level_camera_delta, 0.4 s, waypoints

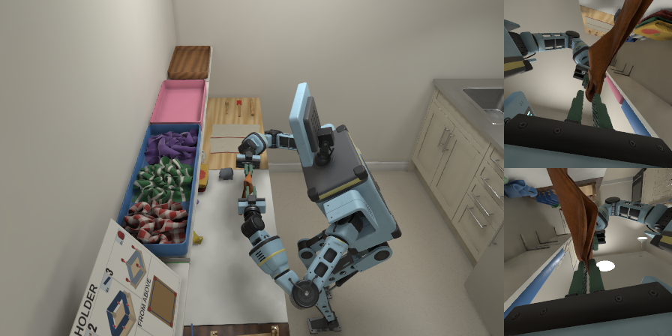R 3 1043 1270, 4 -1 -100, 100 9 4, 6. L 13 1053 1182, -4 -3 100, -100 1 -4, 17. Base. Camera 1348, 1 62 78, 100 -2 0

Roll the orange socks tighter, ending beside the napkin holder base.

R500500500498501531501 L500498498499500500504 B500499500
